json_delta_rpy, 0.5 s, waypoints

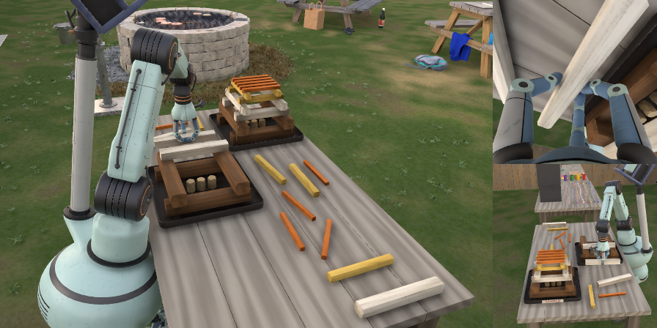R 320 344 78, 0 0 -100, -29 -96 0, 23, tips 0 -29 146, 7 13 140, -6 13 140. Base. Camera -246 -858 763, 49 70 -52, 82 -57 2

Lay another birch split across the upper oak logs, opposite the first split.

{"arm": {"position": {"x": -26.2, "y": -97.2, "z": 80.4}, "rotation": {"roll": -0.3, "pitch": 0.1, "yaw": 0.1}, "grip": 0.06, "thumb": {"thumb_x": 0.0, "thumb_y": 22.9, "thumb_z": -9.9}, "index": {"index_x": -6.9, "index_y": -13.0, "index_z": -5.9}, "middle": {"middle_x": 6.0, "middle_y": -13.0, "middle_z": -5.9}}, "base": {"forward": -0.5, "left": -0.2, "turn_left": 0.0}}
